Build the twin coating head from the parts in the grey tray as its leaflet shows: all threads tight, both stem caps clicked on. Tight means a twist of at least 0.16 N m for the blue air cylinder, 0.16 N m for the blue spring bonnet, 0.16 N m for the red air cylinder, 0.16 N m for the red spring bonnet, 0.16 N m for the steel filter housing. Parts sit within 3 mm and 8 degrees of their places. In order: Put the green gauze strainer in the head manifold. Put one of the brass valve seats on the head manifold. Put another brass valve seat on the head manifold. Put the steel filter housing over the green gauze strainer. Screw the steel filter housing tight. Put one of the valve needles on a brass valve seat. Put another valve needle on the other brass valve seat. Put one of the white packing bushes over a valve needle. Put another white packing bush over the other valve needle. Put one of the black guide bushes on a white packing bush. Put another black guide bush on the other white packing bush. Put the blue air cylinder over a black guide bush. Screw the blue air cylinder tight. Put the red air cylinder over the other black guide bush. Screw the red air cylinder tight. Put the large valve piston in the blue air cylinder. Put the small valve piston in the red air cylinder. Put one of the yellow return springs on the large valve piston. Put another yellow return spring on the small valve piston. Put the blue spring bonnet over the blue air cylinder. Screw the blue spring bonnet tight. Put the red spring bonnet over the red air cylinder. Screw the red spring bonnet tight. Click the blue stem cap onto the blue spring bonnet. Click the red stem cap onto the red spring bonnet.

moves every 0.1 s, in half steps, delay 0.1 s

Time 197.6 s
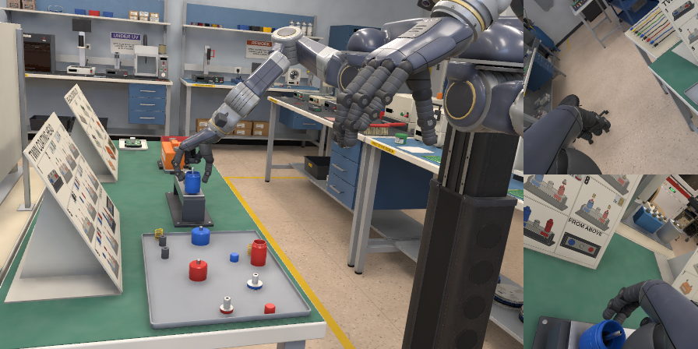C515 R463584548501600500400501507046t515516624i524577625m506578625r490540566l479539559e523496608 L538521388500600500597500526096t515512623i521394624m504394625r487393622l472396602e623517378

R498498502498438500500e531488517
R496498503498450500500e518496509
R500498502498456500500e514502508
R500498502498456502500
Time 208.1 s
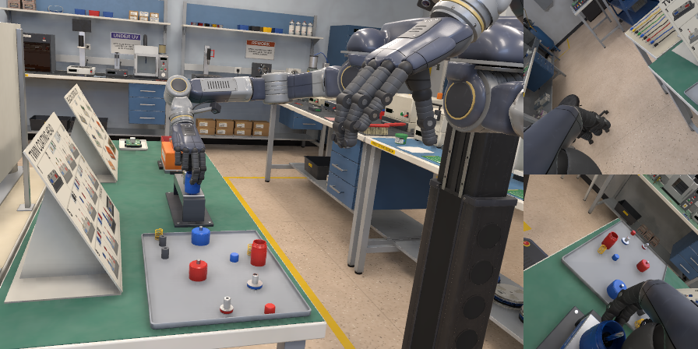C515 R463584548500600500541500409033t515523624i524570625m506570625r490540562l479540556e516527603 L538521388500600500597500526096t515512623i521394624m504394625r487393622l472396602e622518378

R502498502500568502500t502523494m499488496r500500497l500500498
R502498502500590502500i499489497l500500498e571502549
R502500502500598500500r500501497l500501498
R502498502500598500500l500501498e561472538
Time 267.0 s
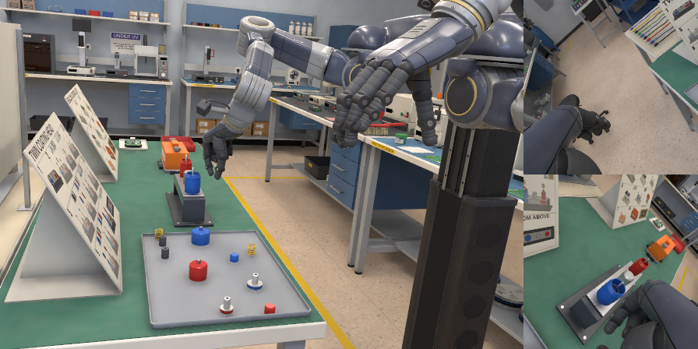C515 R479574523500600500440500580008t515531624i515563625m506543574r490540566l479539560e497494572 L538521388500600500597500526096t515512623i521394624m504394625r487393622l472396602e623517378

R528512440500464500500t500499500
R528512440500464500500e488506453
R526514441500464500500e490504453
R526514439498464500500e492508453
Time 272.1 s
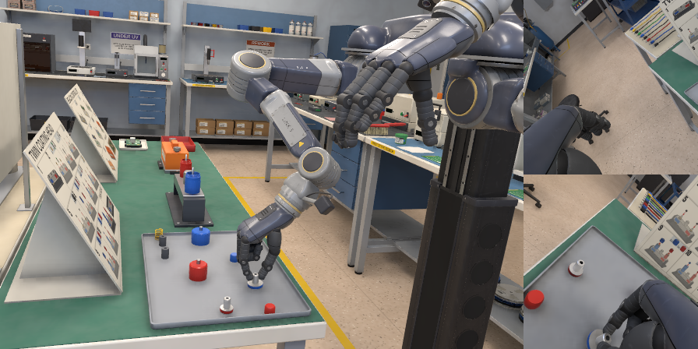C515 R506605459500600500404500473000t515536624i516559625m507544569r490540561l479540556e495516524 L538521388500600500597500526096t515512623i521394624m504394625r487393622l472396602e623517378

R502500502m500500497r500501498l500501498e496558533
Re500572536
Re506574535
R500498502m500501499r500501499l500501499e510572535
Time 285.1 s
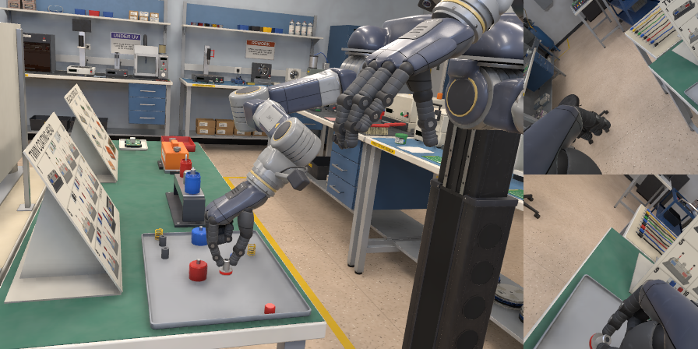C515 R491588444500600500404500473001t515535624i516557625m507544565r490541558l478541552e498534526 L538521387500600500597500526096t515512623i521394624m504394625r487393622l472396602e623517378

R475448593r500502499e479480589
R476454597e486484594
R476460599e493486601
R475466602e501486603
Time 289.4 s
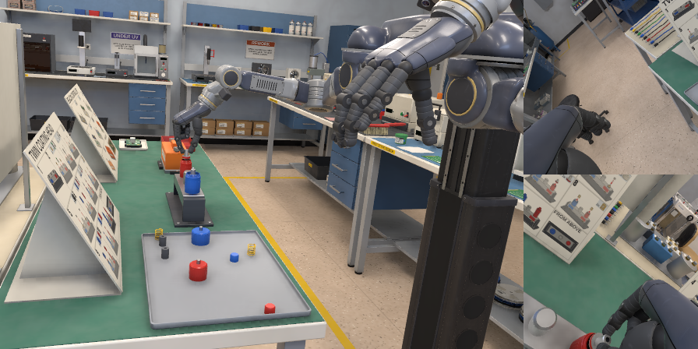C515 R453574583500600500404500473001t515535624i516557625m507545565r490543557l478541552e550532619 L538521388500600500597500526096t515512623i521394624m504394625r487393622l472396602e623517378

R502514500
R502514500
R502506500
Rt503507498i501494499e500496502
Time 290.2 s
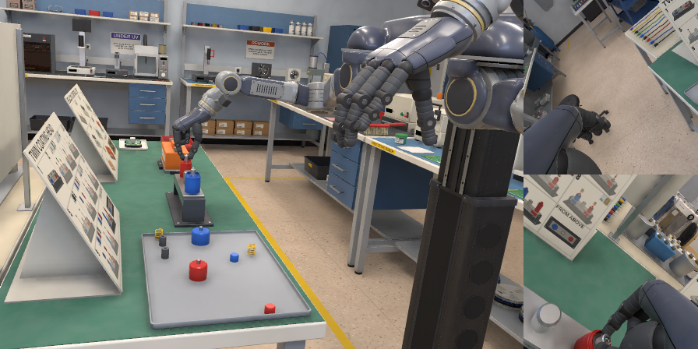C515 R453577583500600500404500473001t516535624i516558626m507545565r490543557l478541552e551534619 L538521388500600500597500526096t515512623i521394624m504394625r487393622l472396602e623517378

Rt500505498i501495498
Rt500502500i500498500
Rt500499500i500501500
Rt500498500i499502500
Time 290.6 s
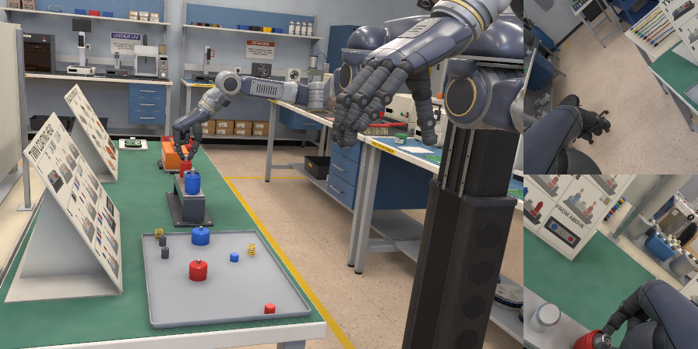C515 R453577583500600500404500474002t516535624i516558626m507545565r490543557l478541552e551534619 L538521388500600500597500526096t515512623i521394624m504394625r487393622l472396602e623517378

Rt500497500i499503500
Rt500496500i499504500
Rt500498500i500504500m500500502r500499502l500499501
Rm500499505r500500503l500500503
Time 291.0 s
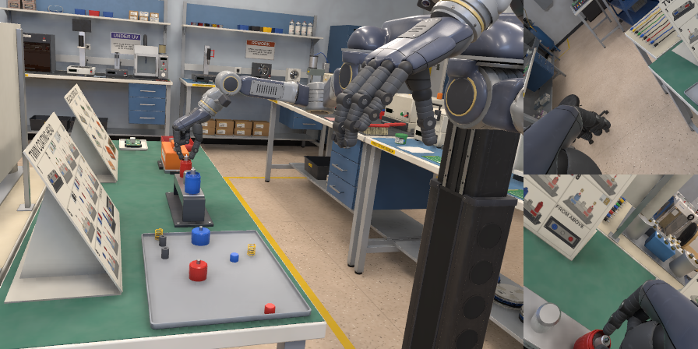C515 R453577583500600500404500473007t516532624i515561626m507545565r490543557l478541552e551534619 L538521388500600500597500526096t515512623i521394624m504394625r487393622l472396602e623517378

Rt499500500m500500504r500498505l500500504
Rm499501504r500499504l500499503
R502496500m499501503r500500503l500500503
R502486500i500499499m500500502r500500502l500500502
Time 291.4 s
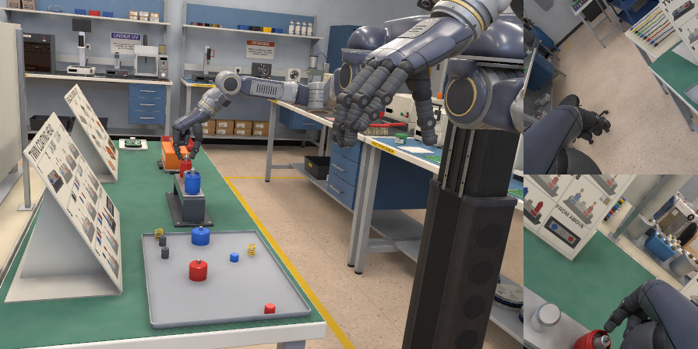C515 R453577583500600500404500473009t515530624i516564626m506544570r490541562l478541556e551534619 L538521388500600500597500526096t515512623i521394624m504394625r487393622l472396602e623517378

R502474498t500497500i500503499m500500502r500500502
R503468491t500495500i499505500r500500502
R500466478m500500502r500500502l501499501
R499476449m500499501r500499501e475482498
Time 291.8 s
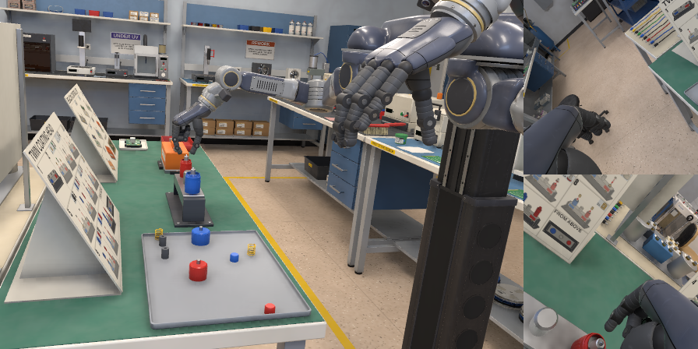C515 R453573582500600500404500474013t515528624i516566625m506545572r490541564l478541558e550532619 L538521388500600500597500526096t515512623i521394624m504394625r487393622l472396602e623517378

R497490421m500499501r500499501e460484493
R496502403m500499501l500499501e451496486
R497510397e444504479
R497518397e441508474
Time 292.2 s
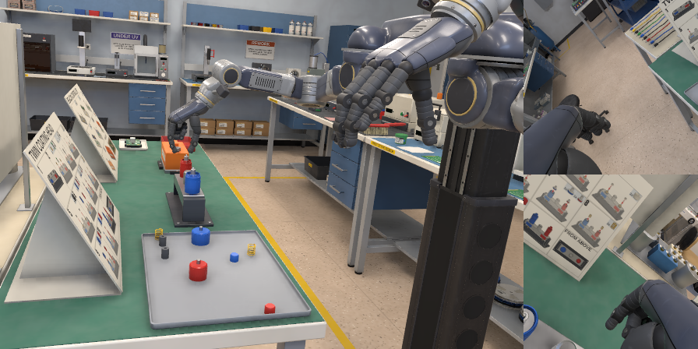C515 R452570567500600500404500473016t515526624i515568626m506544574r490540566l479540559e542529618 L538521388500600500597500526096t515512623i521394624m504394625r487393622l472396602e623517378

R497522399e438510468
R497526399e437514462
R497530399e435518454
R495536401e439522450
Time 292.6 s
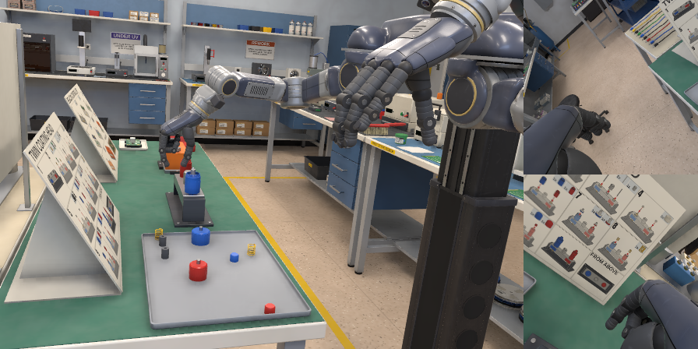C515 R451575544500600500404500473016t515526624i515568626m506544574r490540566l478539559e528531611 L538521388500600500597500526096t515512623i521394624m504394625r487393622l472396602e623517378

R496540403e442524443
R496546407e447526440
R497550413e455530439
R497556423e464532441
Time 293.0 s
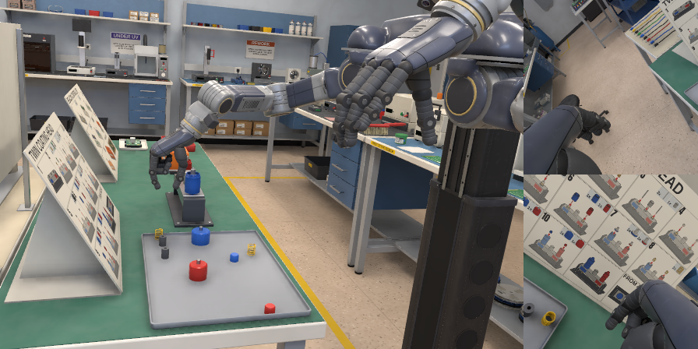C515 R450584523500600500404501473016t515526624i515568626m506544574r490540566l478539559e515536598 L538521388500600500597500526096t515512623i521394624m504394625r487393622l472396602e623517378

R499556437e475530449
R501544459e486522466
R501530480
R501514496
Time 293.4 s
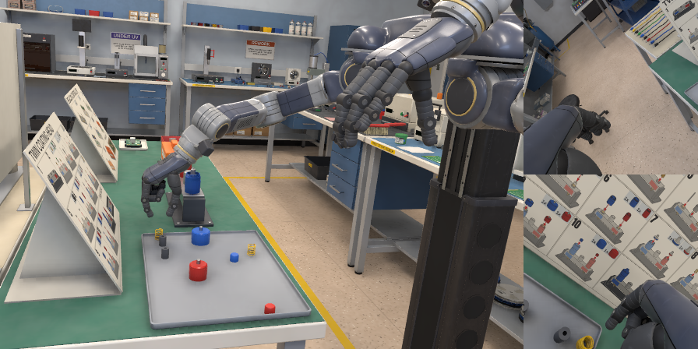C515 R449596509500600501404501473016t515526624i515568626m506544574r490540566l478539559e509542587 L538521388500600500597500526096t515512623i521394624m504394625r487393622l472396602e623517378

hold
hold
hold
R502500500
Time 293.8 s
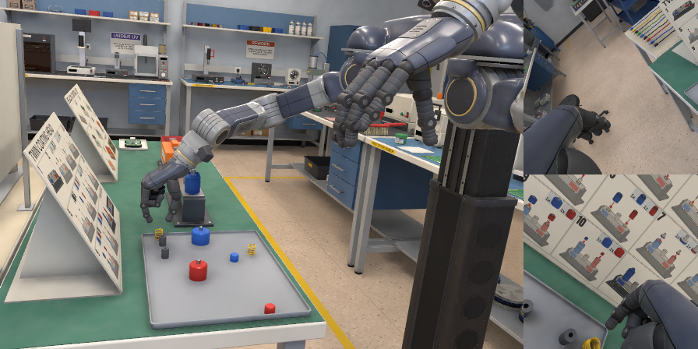C515 R449598508500600500404500473016t515526624i515568626m506544574r490540566l478539559e509543587 L538521388500600500597500526096t515512623i521394624m504394625r487393622l472396602e623517378

hold
R500502502
R501508504
R503520504
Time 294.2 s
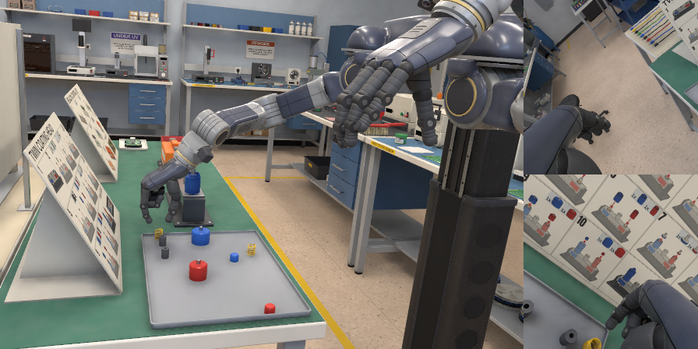C515 R449598508500600500404500473016t515526624i515568626m506544574r490540566l478539559e509543586 L538521388500600500597500526096t515512623i521394624m504394625r487393622l472396602e623517378

R502530502
R502530502
R502522502
R502512502
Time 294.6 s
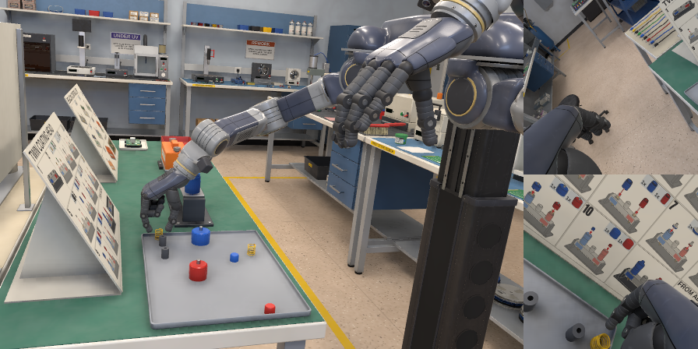C515 R449604508500600500404500473016t515526624i515568626m506544574r490540566l478539559e511546586 L538521388500600500597500526096t515512623i521394624m504394625r487393622l472396602e623517378

hold
R502500502
Rt500504500i500494500
Rt500505500
Ri501493499
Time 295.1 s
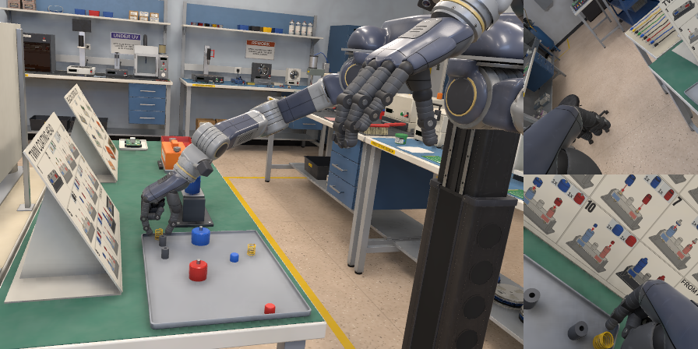C515 R449605508500600500404500473014t515526624i515567626m506544574r490540566l478539559e511547586 L538521388500600500597500526096t515512623i521394624m504394625r487393622l472396602e623517378

Rt500504500i501493500
Rt500504500i501494500
Rt500501499i500499499
Rt501505498i501495497m500500498r500500498l501500499
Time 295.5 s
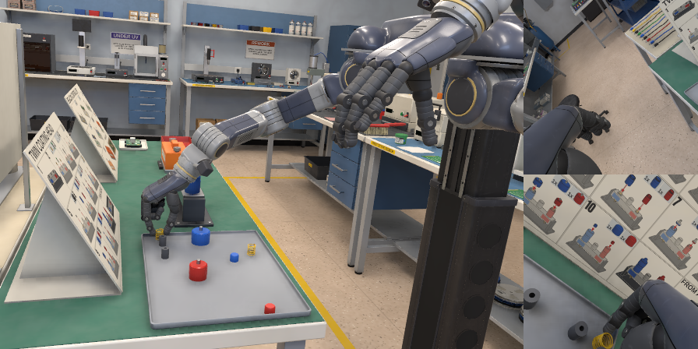C515 R449605508500600500404500473007t515530625i516560626m506544574r490540566l478539559e511547586 L538521388500600500597500526096t515512623i521394624m504394625r487393622l472396602e623517378

Rm500500497r500500497l501500497
Rt500506499m500500497
Ri500495499m500500497r500500497l500500497
Rm500500497r500500497
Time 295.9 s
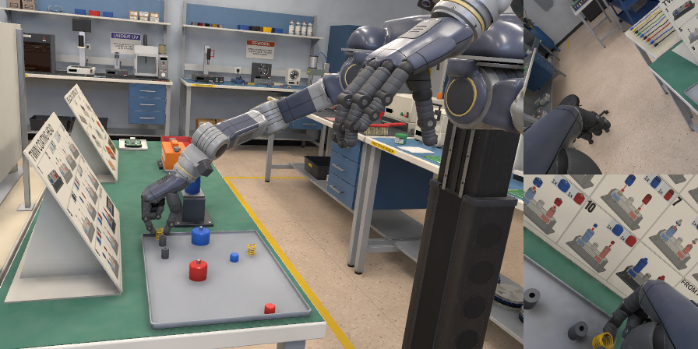C515 R449605508500600500404500473006t515531624i516559625m506544572r490540563l479539557e511547586 L538521388500600500597500526096t515512623i521394624m504394625r487393622l472396602e623517378

Rm500500497l500501498
hold
Rm500500497r500501499l500501499
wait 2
R501498504t501506499r499501499
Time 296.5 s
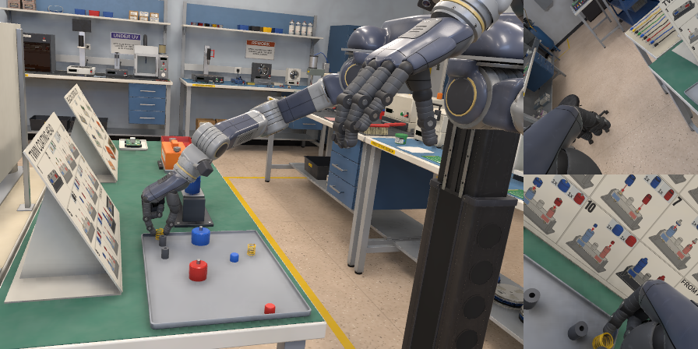C515 R449605508500600500404500473006t515531624i516560625m507544567r490541560l479540554e511547586 L538521388500600500597500526096t515512623i521394624m504394625r487393622l472396602e623517378

hold
hold
hold
R502486502
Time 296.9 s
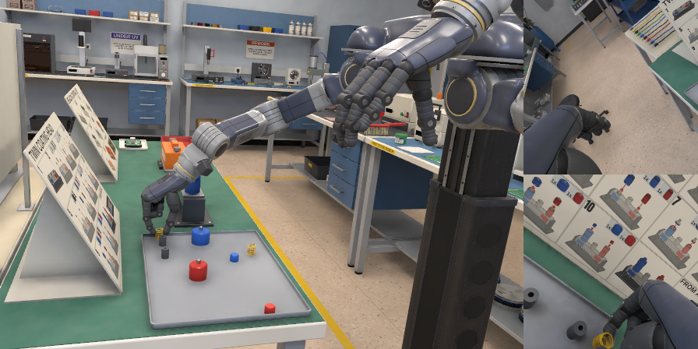C515 R449605508500600500404500473006t515531624i516560625m507544566r490542559l478540554e511547586 L538521388500600500597500526096t515512623i521394624m504394625r487393622l472396602e623517378

R502470502e493482505
R504444511e493470515
R508422523e498464527
R515414542e509460541
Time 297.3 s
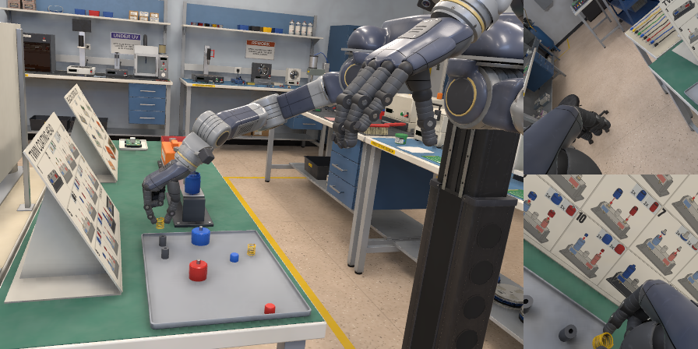C515 R450597510500600500404500473006t515531624i516560625m507544566r490542559l478540554e510544588 L538521388500600500597500526096t515512623i521394624m504394625r487393622l472396602e623517378

R522414557e521458551
R526422571e532462555
R528430578e545466561
R529440584e555472562
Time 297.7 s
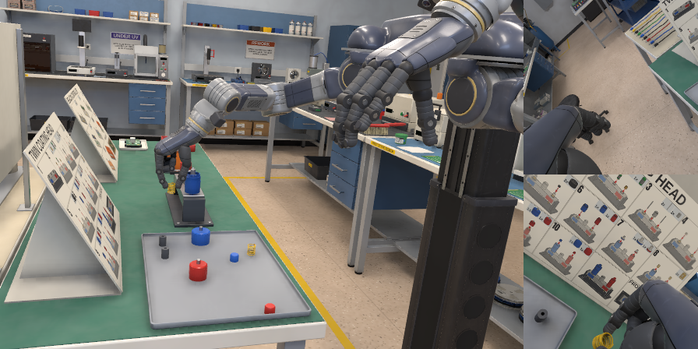C515 R454579523500600500404500473006t515531624i516560625m507544566r490542559l478540554e515535598 L538521388500600500597500526096t515512623i521394624m504394625r487393622l472396602e623517378

R531448588e565474562
R531460588e570482555
R528470580e569488545
R520486559e554494531
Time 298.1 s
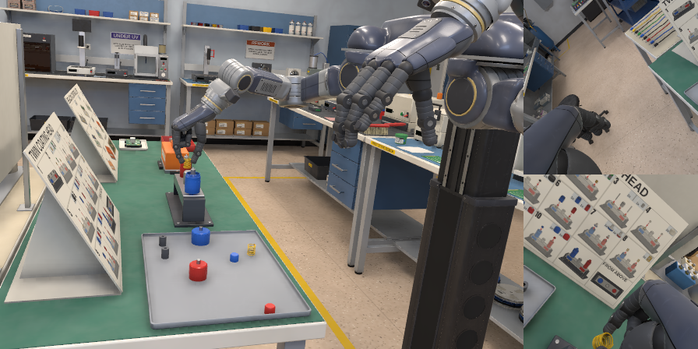C515 R461569541500600500404500474006t515531624i516560625m507544566r490542559l478540554e529530611 L538521388500600500597500526096t515512623i521394624m504394625r487393622l472396602e623517378

R513498538
R507502517
hold
hold
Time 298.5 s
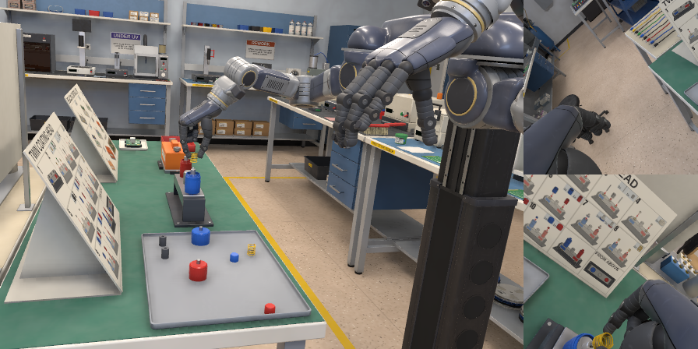C515 R463568548500600500404500473006t515531624i516560625m507544566r490542559l478540554e537529616 L538521388500600500597500526096t515512623i521394624m504394625r487393622l472396602e623517378

hold
R502508502
R502518502
R502520502
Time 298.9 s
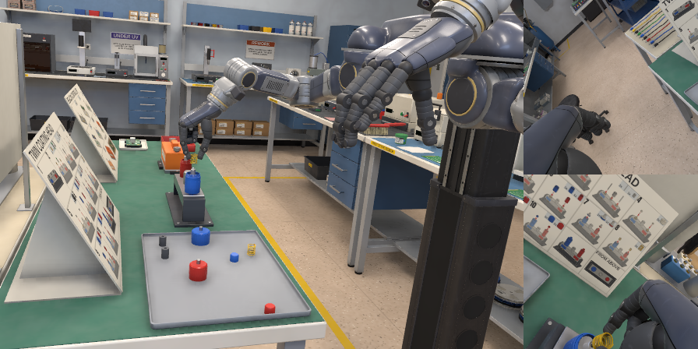C515 R463569548500600500404500473006t515531624i516560625m507544566r490542559l478540554e537530616 L538521388500600500597500526096t515512623i521394624m504394625r487393622l472396602e623517378

R500518500
R500520500
R502522500
R502518502
